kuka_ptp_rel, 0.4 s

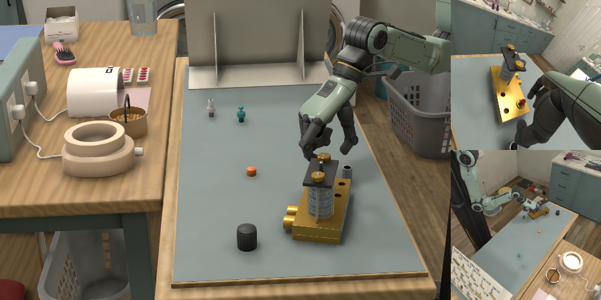R joints -22 -12 126 -1 -79 12, 444 173 99, -5 9 -99, 98 21 -2, 35, tips 19 19 136, 21 93 135, 8 52 90, -13 49 79. Torso joints 793. Base. Camera 1059 1447 808, -26 -86 -44, -95 31 -3

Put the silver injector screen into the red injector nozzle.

PTP_REL {A1 -12.14, A2 -0.89, A3 1.39, A4 -20.12, A5 -8.61, A6 18.24}
GRIP(33.8)
SET_thumb({thumb_x 1.9, thumb_y 1.0, thumb_z -1.9})
